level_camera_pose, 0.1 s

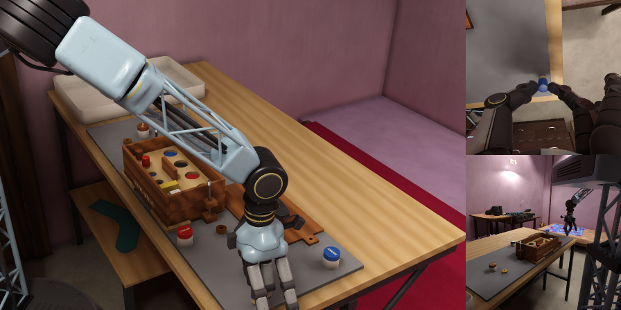R 63 816 848, 1 100 0, 36 0 -93, 16, tips 0 -22 175, 30 116 164, 0 18 177, -30 116 163. Camera 891, 1 51 86, 100 -2 0
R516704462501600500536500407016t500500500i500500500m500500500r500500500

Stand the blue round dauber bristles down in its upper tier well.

R515693464500600499541499409001t500508497i500492505m500488496r500492505
